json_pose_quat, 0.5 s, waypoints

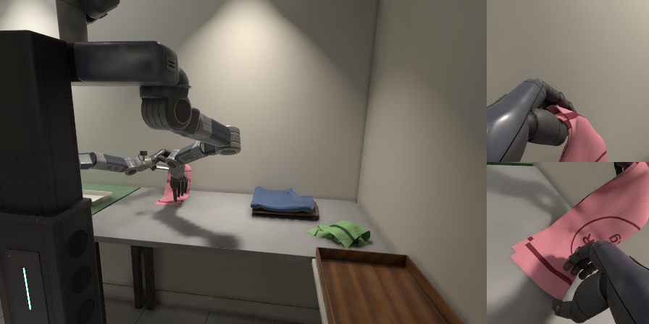R 577 -18 822, 1 1 -100, 95 31 1, 47, tips 15 16 124, 21 78 125, 4 79 125, -13 79 121, -28 80 109. L 729 35 966, 40 -84 -37, -77 -8 -64, 0, tips 19 -48 120, 22 -60 126, 4 -48 122, -13 -49 122, -27 -51 110. Base. Camera -603 -515 1259, 97 14 -21, 15 -99 2
{"right": {"position": [0.577, -0.018, 0.822], "rotation": [0.001, 0.588, 0.809, 0.005], "gripper": 0.047, "thumb": [0.015, 0.016, 0.124], "index": [0.021, 0.078, 0.125], "middle": [0.004, 0.079, 0.125], "ring": [-0.013, 0.079, 0.121], "little": [-0.028, 0.080, 0.109]}, "left": {"position": [0.729, 0.035, 0.966], "rotation": [0.101, 0.488, -0.670, 0.550], "gripper": 0.000, "thumb": [0.019, -0.048, 0.120], "index": [0.022, -0.060, 0.126], "middle": [0.004, -0.048, 0.122], "ring": [-0.013, -0.049, 0.122], "little": [-0.027, -0.051, 0.110]}, "base": [0.000, 0.000, 0.000]}

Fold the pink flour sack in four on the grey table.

{"right": {"position": [0.579, -0.019, 0.802], "rotation": [-0.001, 0.586, 0.811, 0.001], "gripper": 0.048, "index": [0.021, 0.077, 0.125]}, "left": {"rotation": [0.101, 0.488, -0.670, 0.551], "thumb": [0.020, -0.071, 0.107], "index": [0.020, -0.036, 0.116], "middle": [0.005, -0.044, 0.120], "little": [-0.027, -0.052, 0.110]}}
